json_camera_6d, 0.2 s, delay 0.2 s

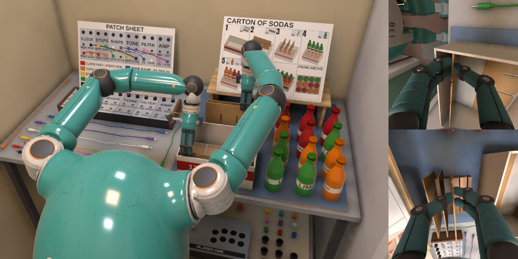R 202 -89 1394, 0 81 58, -24 57 -79, 0, tips 0 -7 144, 12 6 146, -12 7 146. L -21 80 1242, -7 95 30, 22 -28 93, 0, tips 0 7 145, 12 -7 146, -12 -7 146. Base. Camera 955, -2 -78 -63
{"right": {"position": [0.202, -0.089, 1.394], "rotation": [0.971, 0.143, -0.191, -0.239, 0.566, -0.789], "gripper": 0.000, "thumb": [0.000, -0.007, 0.144], "index": [0.012, 0.006, 0.146], "middle": [-0.012, 0.007, 0.146]}, "left": {"position": [-0.021, 0.080, 1.242], "rotation": [-0.973, -0.131, 0.192, 0.222, -0.278, 0.934], "gripper": 0.000, "thumb": [0.000, 0.007, 0.145], "index": [0.012, -0.007, 0.146], "middle": [-0.012, -0.007, 0.146]}, "base": [0.000, 0.000, 0.000]}

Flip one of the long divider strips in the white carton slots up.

{"right": {"position": [0.202, -0.087, 1.394], "rotation": [0.969, 0.155, -0.193, -0.247, 0.562, -0.790], "gripper": 0.000, "thumb": [0.000, 0.014, 0.131], "index": [0.012, -0.011, 0.137], "middle": [-0.012, -0.011, 0.136]}, "left": {"position": [-0.021, 0.082, 1.243], "rotation": [-0.973, -0.131, 0.192, 0.222, -0.279, 0.934], "gripper": 0.000, "thumb": [0.000, -0.014, 0.133], "index": [0.012, 0.011, 0.137], "middle": [-0.012, 0.012, 0.136]}, "base": [0.000, 0.000, 0.000]}
